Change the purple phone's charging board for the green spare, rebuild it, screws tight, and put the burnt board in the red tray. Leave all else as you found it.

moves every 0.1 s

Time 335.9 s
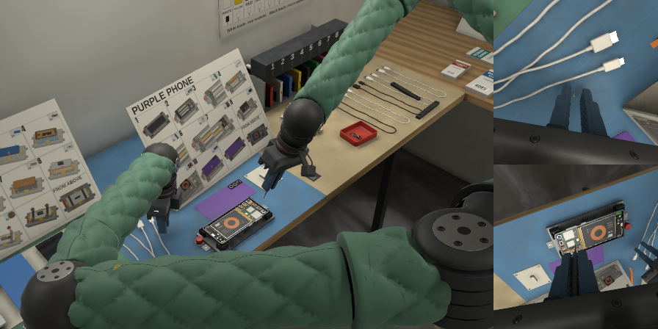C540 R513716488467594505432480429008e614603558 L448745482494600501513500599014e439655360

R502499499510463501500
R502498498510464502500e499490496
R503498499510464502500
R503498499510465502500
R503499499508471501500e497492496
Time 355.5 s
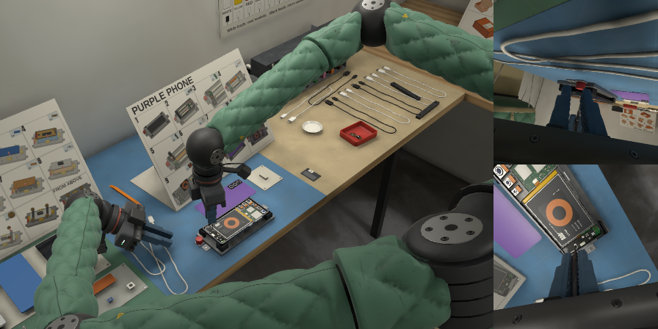C540 R478732477500600500534500406008e579633542 L454742469585553505494500600014e442671350

hold
R502498500
hold
R502499501
hold
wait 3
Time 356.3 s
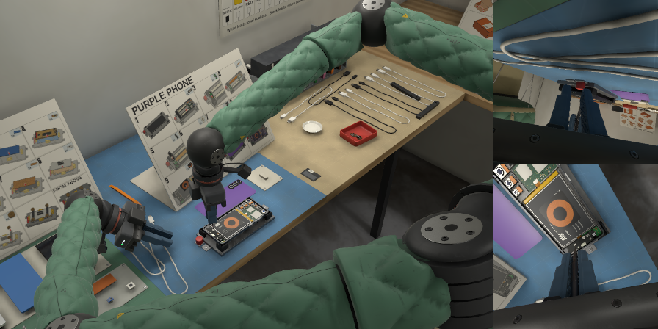C540 R478732477500600500534500406008e579633542 L454742469585553505494500600014e442671350

hold
R502498499
hold
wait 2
R501498499
hold
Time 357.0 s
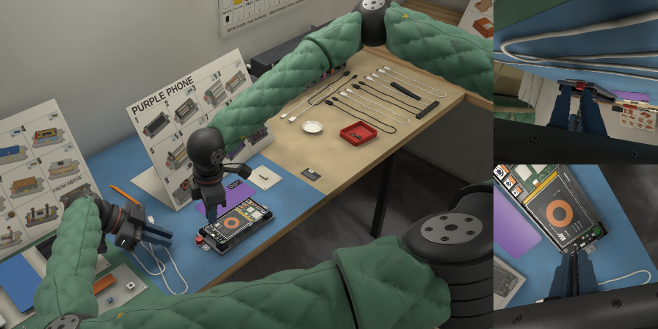C540 R478732477500600500534500406008e579633542 L454742469585553505494500600014e442671350

hold
R501498500
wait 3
R502499500
hold
hold
R501499500
hold
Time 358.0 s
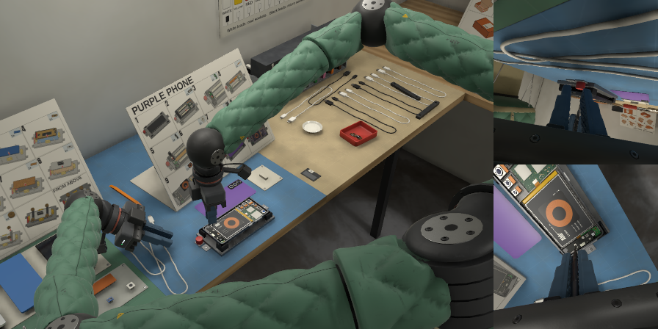C540 R478732477500600500534500406008e579633542 L454742469585553505494500600014e442671350

hold
hold
R502498500
hold
hold
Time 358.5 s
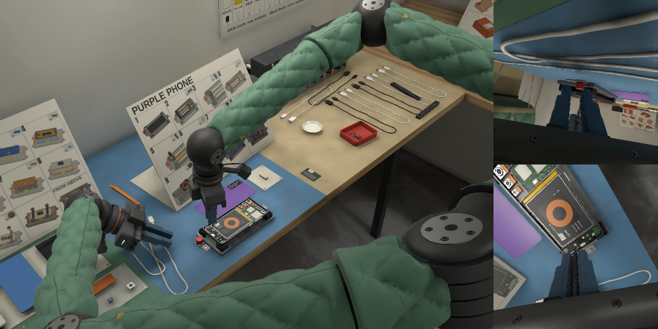C540 R478732477500600500534500406008e579633542 L454742469585553505494500600014e442671350

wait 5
R501499500
hold
hold
hold
hold
R502499500
hold
hold
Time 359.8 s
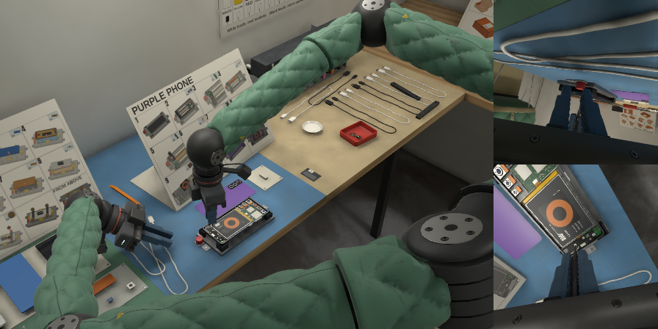C540 R478733477500600500534500406008e579634542 L454742469585553505494500600014e442671350

hold
R501499499
hold
R502500500
hold
hold
